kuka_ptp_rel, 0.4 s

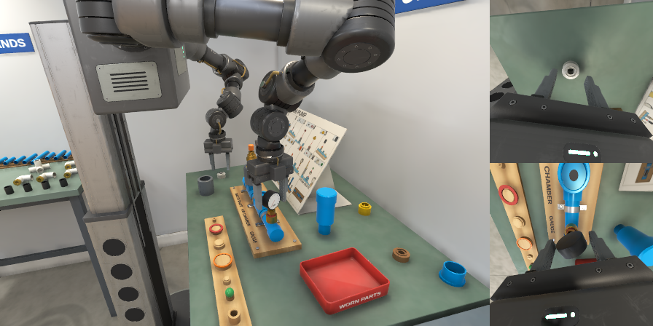R joints 84 15 -125 125 -62 -25 -95, 332 -152 122, 0 0 -100, 93 36 0, 64. L joints 59 44 -124 132 -57 -53 67, 204 286 47, 0 0 -100, 98 -20 0, 53. Torso joints 884. Base. Camera 216 -767 491, 8 92 -38, 99 -11 -6

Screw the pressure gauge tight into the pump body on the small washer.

R: PTP_REL {A1 0.03, A2 -0.25, A3 -0.06, A4 0.11, A5 -0.12, A6 -0.23, A7 -8.70}
L: PTP_REL {A1 -0.02, A2 0.05, A3 0.01, A4 -0.01, A5 0.05, A6 -0.01, A7 -0.09}
